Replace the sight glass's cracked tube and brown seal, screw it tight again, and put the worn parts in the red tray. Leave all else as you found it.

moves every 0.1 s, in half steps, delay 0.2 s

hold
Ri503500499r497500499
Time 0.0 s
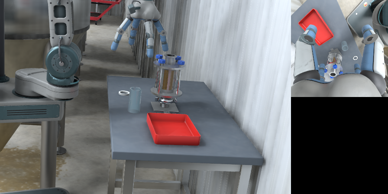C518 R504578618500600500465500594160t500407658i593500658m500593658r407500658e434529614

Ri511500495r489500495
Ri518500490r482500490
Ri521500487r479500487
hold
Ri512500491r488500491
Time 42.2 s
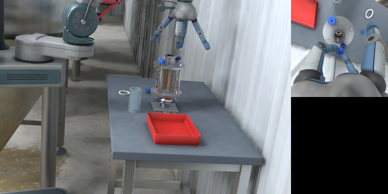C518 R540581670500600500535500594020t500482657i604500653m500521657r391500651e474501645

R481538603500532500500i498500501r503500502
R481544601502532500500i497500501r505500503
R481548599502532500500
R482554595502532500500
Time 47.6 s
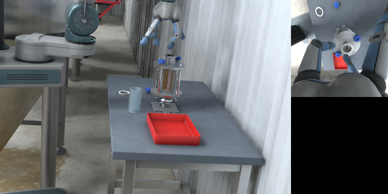C518 R526583657500600501577500436040t500471657i624500638m500529657r376500638e458496640

R497542480515500488500
R497540494516500486500
R498534498516500486500
R500520500511500491500
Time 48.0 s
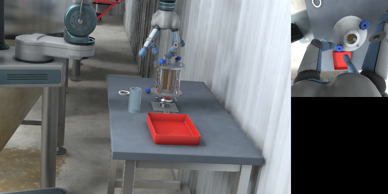C518 R525590649505600507577501436040t500471657i624500638m500529657r376500638e456496635

hold
hold
hold
hold
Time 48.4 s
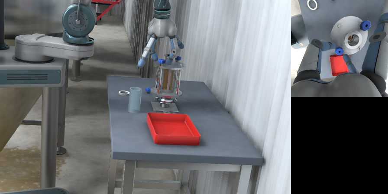C518 R525594649511599513577500437040t500471657i624500638m500529657r376500638e455496634

hold
hold
R487500490
R472500484
R462500491
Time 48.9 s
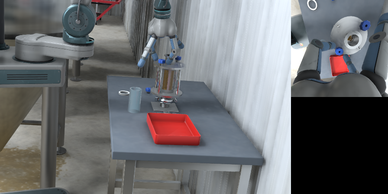C518 R525594649511599513577500437040t500471657i624500638m500529657r376500638e454496634

R465500509
R491500523
R520500532
R533500538
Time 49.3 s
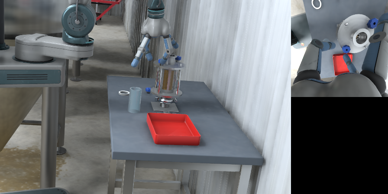C518 R518594649511598513577500437040t500471657i624500638m500529657r376500638e449496633

R536500546
R548500510m500493498
R560500466m500492498
R533502445m500497499
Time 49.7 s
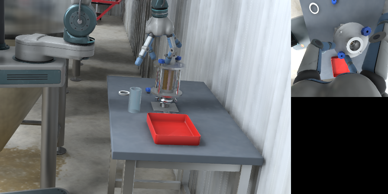C518 R525594655510599513577500437043t500471657i624500638m500533658r376500638e457496636

R490500457m500500501
R466498458m500501500
R466500454t500505499m500501500
R454502488t500506498e454494488
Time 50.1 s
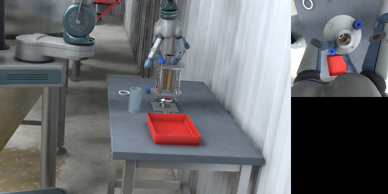C518 R529593648510599514578501437043t500466659i624500638m500529657r376500638e458496633

R440500536t500506498
R465498553t500501500
R510500545
R534502540t500499500
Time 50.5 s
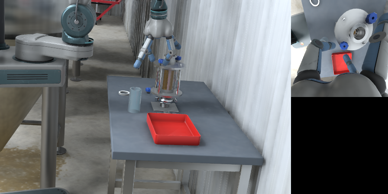C518 R519593648511598514577500437038t500472657i624500638m500529657r376500638e449495633

R536502544t500499500m500497500
R548500512m500494499
R560500466m500493498
R533500447m500497499
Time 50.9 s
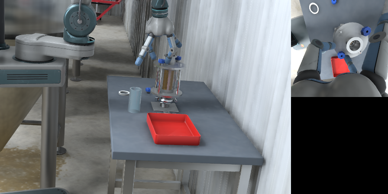C518 R525594655511599513577500436043t500471657i624500638m500533658r376500638e457496636

R488500455m500499500
R466498458m500501501
R466500454t500505499m500501500
R454502488
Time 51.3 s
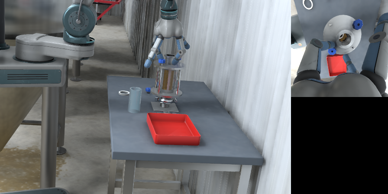C518 R529593648510599514578500437043t500466659i624500638m500529657r376500638e458496633

R440500536t500506498
R467498555t500501499
R510500543t500499500
R533502538
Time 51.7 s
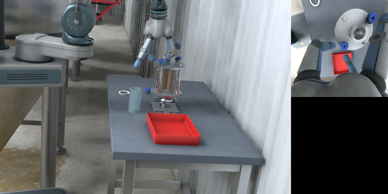C518 R519593648511598514577500437038t500472657i624500638m500530657r376500638e449495633

R534502544m500497500
R548500512m500494499
R560500466m500492498
R533500445m500497499
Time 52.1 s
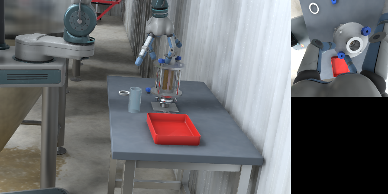C518 R525594655511599513577500437043t500471657i624500638m500533658r376500638e457496637

R490500455m500499500
R466498458m500501500
R466500454t500505499
R454500490t500507498
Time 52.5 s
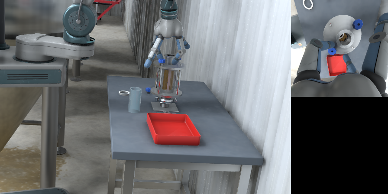C518 R529593648510599514578501437043t500466659i624500638m500528657r376500638e458496633

R440500536t500506498
R467500555t500501500
R510500543
R533502538t500498500
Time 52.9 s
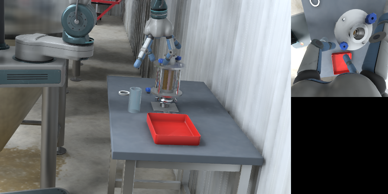C518 R519593648511598513577500437038t500472657i624500638m500529657r376500638e449495634

R534502544t500499500m500497500
R546500512m500494499
R560500466m500493498
R533500447m500497499
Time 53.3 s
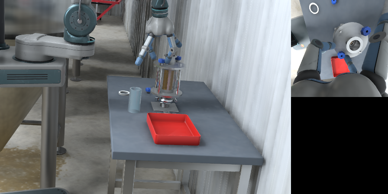C518 R525593655511599513577500437043t500471657i624500638m500533658r376500638e457496637

R490500455m500499500
R466498458m500501501e468496474
R466500454t500505499m500501500
R454500488t500506498
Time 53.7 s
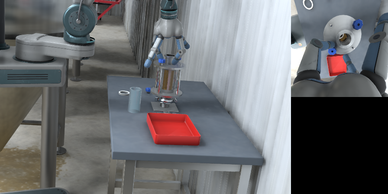C518 R529593648510599514578501437043t500466659i624500638m500529657r376500638e457496633

R440500536t500506499
R467500555t500501500
R510500545t500499500
R534502540
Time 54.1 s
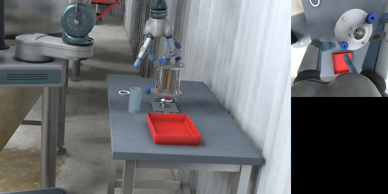C518 R519593648511598513577500437038t500472657i624500638m500529657r376500638e449495633

R534502544t500499500m500497500
R548500510m500493499
R560498466
R533500447m500497499
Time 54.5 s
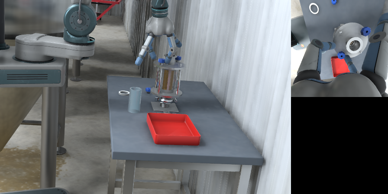C518 R525593655511599513577500436043t500471657i624500638m500533658r376500638e457496636

R490500455m500500499
R466500458m500501500
R466500454t500505499
R454502490
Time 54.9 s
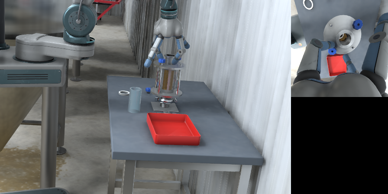C518 R529593648510599514578501437043t500466659i624500638m500529657r376500638e457496633

R440500536t500506498
R467498555t500501500
R510500543t500499500
R533502538
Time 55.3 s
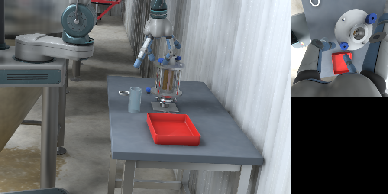C518 R519593648511598513577500437038t500472657i624500638m500529657r376500638e449495634

R534502544m500496499
R548500512
R560500466m500492498
R533500445m500497499
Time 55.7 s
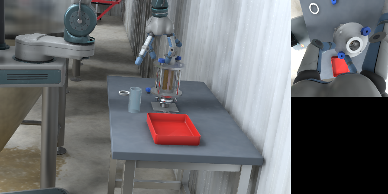C518 R525593655511599513577500437043t500471657i624500638m500533658r376500638e456496637

R490500455m500499500
R466498458m500501500
R466500456t500505499
R454502490t500506498
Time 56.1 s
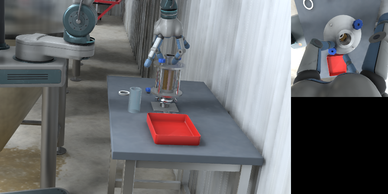C518 R529593648510599514578501437043t500466659i624500638m500528657r376500638e457496634

R440500536t500506498
R467498553t500501500e473500510
R510500543
R533502538t500498500
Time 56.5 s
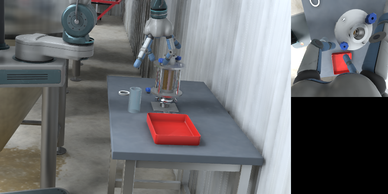C518 R519593648511598513577500437038t500472657i624500638m500529657r376500638e449495634

R531502550t500499500
R513502541m500494499
R502500516m500492499
Rm500496499
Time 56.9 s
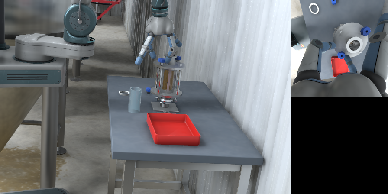C518 R524593656511599513577500436044t500471657i624500638m500534658r376500638e454496637

R502500498m500499499
hold
R518500484
R549498459
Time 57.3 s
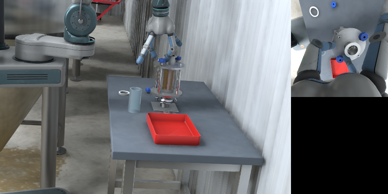C518 R524593657511599513577500437039t500470657i624500638m500529657r376500638e454496637

R547500445
R510502452m500501501
R475498461
R468500454t500504499
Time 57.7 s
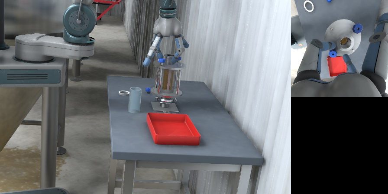C518 R531593649510599514578501437041t500468658i624500638m500529657r376500638e460496634

R462500471t500506499
R444500516t500507498
R448498549t500503499
R490500550t500499500
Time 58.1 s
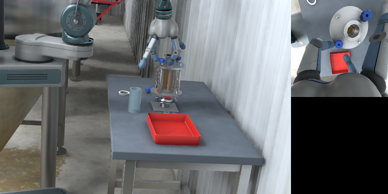C518 R524593643511598514577500436040t500470658i624500638m500530658r376500638e451496633

R526502541
R534502546
R538502531m500495498
R557500486m500492498
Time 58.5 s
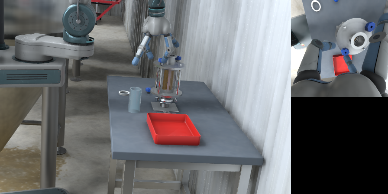C518 R523593652511599513577500436045t500471657i624500638m500535659r376500638e453496636

R550500451m500495499
R509500448m500499500
R475498461m500501500
R467498452t500504499
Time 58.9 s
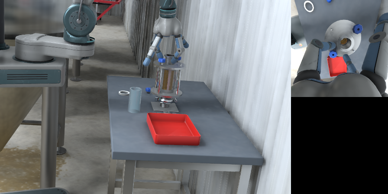C518 R531593649510599514577501437041t500469658i624500638m500528657r376500638e460496635

R464500470t500506498
R444500516t500507498
R448500549t500502499
R488500550t500499500
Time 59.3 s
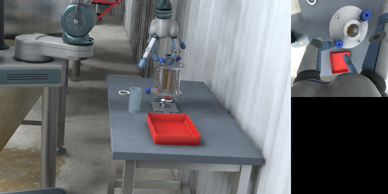C518 R524593643511598514577500436040t500471657i624500638m500529657r376500638e451496633

R525500539
R532502542t500499501
R525502535498494502500
R525502505493484507500m500497500
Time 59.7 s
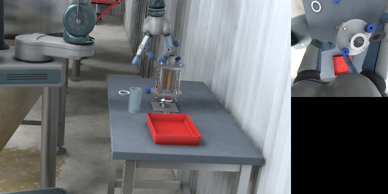C518 R522593652511599513577500436042t500471657i624500638m500532658r376500638e452496637

R521500477489476508500m500498500
R510500470487474508500
R497498478487474508500
R494500485487474508500
